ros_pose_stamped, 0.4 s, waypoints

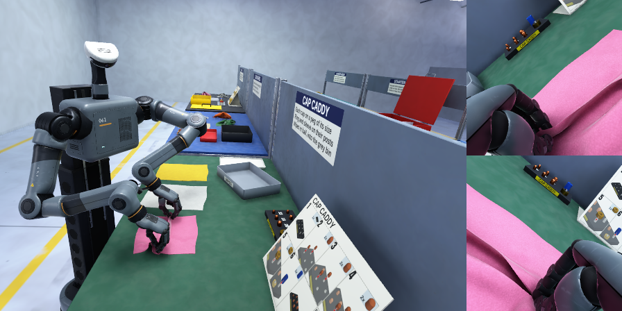R 516 -190 22, 1 2 -100, 87 49 2, 0, tips 16 40 122, 24 48 124, 6 46 123, -13 47 121. L 424 -19 21, 1 1 -100, -87 -50 -1, 0, tips 18 -47 120, 25 -63 124, 6 -62 122, -14 -43 56. Base. Camera 1086 -833 665, -40 86 -33, 89 44 6
right_pose: {position: {x: 0.5162, y: -0.1903, z: 0.0218}, orientation: {x: 0.503, y: 0.864, z: 0.012, w: 0.001}}
right_gripper: {position: 0.0000}
right_thumb: {thumb_x: 0.0161, thumb_y: 0.0395, thumb_z: 0.1217}
right_index: {index_x: 0.0235, index_y: 0.0477, index_z: 0.1240}
right_middle: {middle_x: 0.0056, middle_y: 0.0463, middle_z: 0.1235}
right_ring: {ring_x: -0.0126, ring_y: 0.0474, ring_z: 0.1210}
left_pose: {position: {x: 0.4238, y: -0.0188, z: 0.0212}, orientation: {x: -0.866, y: 0.499, z: -0.002, w: 0.007}}
left_gripper: {position: 0.0000}
left_thumb: {thumb_x: 0.0183, thumb_y: -0.0475, thumb_z: 0.1197}
left_index: {index_x: 0.0250, index_y: -0.0627, index_z: 0.1235}
left_middle: {middle_x: 0.0056, middle_y: -0.0622, middle_z: 0.1224}
left_ring: {ring_x: -0.0136, ring_y: -0.0428, ring_z: 0.0563}
base: {forward: 0.0000, left: 0.0000, turn_left: 0.000}

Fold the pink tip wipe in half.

right_pose: {position: {x: 0.5160, y: -0.1905, z: 0.0404}, orientation: {x: 0.503, y: 0.864, z: 0.012, w: 0.001}}
right_thumb: {thumb_x: 0.0186, thumb_y: 0.0532, thumb_z: 0.1160}
right_index: {index_x: 0.0225, index_y: 0.0367, index_z: 0.1190}
right_middle: {middle_x: 0.0056, middle_y: 0.0433, middle_z: 0.1214}
right_ring: {ring_x: -0.0128, ring_y: 0.0481, ring_z: 0.1210}
left_pose: {position: {x: 0.4238, y: -0.0191, z: 0.0402}, orientation: {x: -0.866, y: 0.499, z: -0.002, w: 0.007}}
left_gripper: {position: 0.0003}
left_thumb: {thumb_x: 0.0193, thumb_y: -0.0554, thumb_z: 0.1167}
left_index: {index_x: 0.0241, index_y: -0.0571, index_z: 0.1218}
left_middle: {middle_x: 0.0056, middle_y: -0.0588, middle_z: 0.1211}
left_ring: {ring_x: -0.0135, ring_y: -0.0428, ring_z: 0.0562}
base: {forward: 0.0001, left: 0.0000, turn_left: 0.000}
